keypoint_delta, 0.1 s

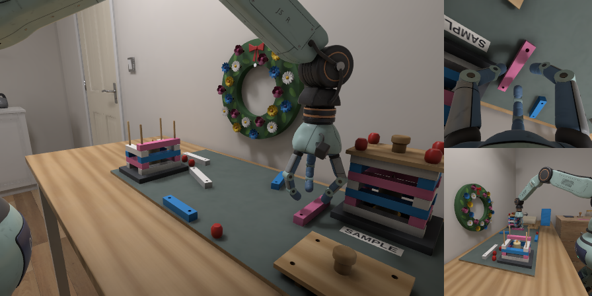R 191 221 480, 0 100 0, -71 0 70, 47, tips 0 -31 147, 27 16 146, -27 16 147. Base. Camera 283, 0 25 97, 100 -1 0

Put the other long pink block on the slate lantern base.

R499526505495500504506500495t500506500i496498500m505497500 B500500500
